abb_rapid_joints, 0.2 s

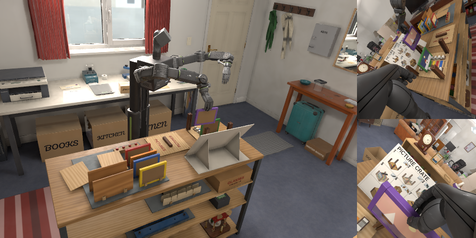R joints 119 30 -120 95 76 -72 91, 602 -155 300, -1 0 -100, 90 -43 -1, 9, tips 13 27 104, 17 50 104, 4 48 106, -10 47 102, -23 47 92. L joints 105 69 -93 85 124 -80 -53, 508 345 341, 0 0 -100, -35 94 0, 81, tips 13 10 103, 18 -89 104, 3 -90 105, -11 -90 102, -24 -88 86. Torso joints 825. Base. Camera 1178 -1653 1079, -41 77 -48, 86 51 9
T_ROB_R: MoveAbsJ [119.4,30.0,-120.4,94.8,76.3,-71.8,91.3], vmax, fine, tool0;
T_ROB_R: g_MoveTo 9.4;
T_ROB_R: Set_thumb [12.8,27.1,104.1];
T_ROB_R: Set_index [16.9,50.2,104.2];
T_ROB_R: Set_middle [3.5,48.1,105.8];
T_ROB_R: Set_ring [-10.4,46.6,102.3];
T_ROB_R: Set_little [-23.4,47.1,91.9];
T_ROB_L: MoveAbsJ [105.5,69.4,-92.5,84.7,123.8,-80.0,-53.4], vmax, fine, tool0;
T_ROB_L: g_MoveTo 80.6;
T_ROB_L: Set_thumb [12.7,10.3,103.3];
T_ROB_L: Set_index [17.7,-89.0,104.3];
T_ROB_L: Set_middle [3.4,-89.5,105.3];
T_ROB_L: Set_ring [-10.6,-90.1,102.1];
T_ROB_L: Set_little [-23.7,-87.9,85.8];
Set_torso [825.3];
Set_base [0.0,0.0,0.0];

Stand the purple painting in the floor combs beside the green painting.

T_ROB_R: MoveAbsJ [117.6,17.7,-119.1,85.9,80.4,-72.3,93.6], vmax, fine, tool0;
T_ROB_R: g_MoveTo 0.0;
T_ROB_R: Set_thumb [10.0,39.5,100.0];
T_ROB_R: Set_index [16.8,45.9,103.0];
T_ROB_R: Set_middle [3.9,42.0,103.1];
T_ROB_R: Set_ring [-9.8,44.3,100.8];
T_ROB_R: Set_little [-23.5,47.0,91.9];
T_ROB_L: MoveAbsJ [105.4,69.4,-92.5,84.7,123.8,-80.0,-53.5], vmax, fine, tool0;
